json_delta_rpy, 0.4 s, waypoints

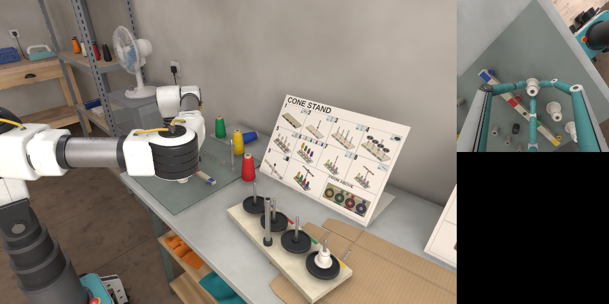R 505 -161 35, 0 1 -100, -32 95 1, 31, tips 0 -22 199, 19 11 199, -19 11 199. Base. Camera 73 -961 630, 55 67 -50, 75 -66 -6

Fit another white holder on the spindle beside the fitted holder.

{"arm": {"position": {"x": 0.1, "y": -0.9, "z": -0.4}, "rotation": {"roll": -0.6, "pitch": -0.1, "yaw": -0.5}, "grip": 0.11, "thumb": {"thumb_x": 0.0, "thumb_y": 5.6, "thumb_z": 0.7}, "index": {"index_x": -5.5, "index_y": -2.5, "index_z": 0.7}, "middle": {"middle_x": 5.6, "middle_y": -3.5, "middle_z": 0.7}}, "base": {"forward": 0.0, "left": 0.3, "turn_left": 0.0}}
